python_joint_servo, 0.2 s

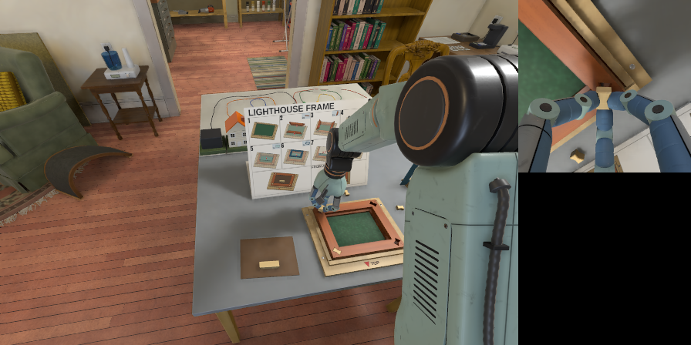R joints 10 25 106 4 43 -32, 446 -80 56, -4 3 -100, 95 31 -3, 6, tips 0 -13 146, 9 5 146, -8 5 145. Torso joints 260. Base. Camera 53 197 659, 69 -11 -72, -17 -99 0
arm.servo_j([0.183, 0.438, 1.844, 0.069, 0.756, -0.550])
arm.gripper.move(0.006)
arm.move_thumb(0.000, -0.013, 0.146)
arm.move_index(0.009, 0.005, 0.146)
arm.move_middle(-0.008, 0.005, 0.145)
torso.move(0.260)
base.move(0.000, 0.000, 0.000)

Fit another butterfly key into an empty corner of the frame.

arm.servo_j([0.190, 0.440, 1.861, 0.100, 0.721, -0.565])
arm.gripper.move(0.000)
arm.move_thumb(0.000, -0.005, 0.142)
arm.move_index(0.002, -0.003, 0.141)
arm.move_middle(-0.002, 0.002, 0.142)
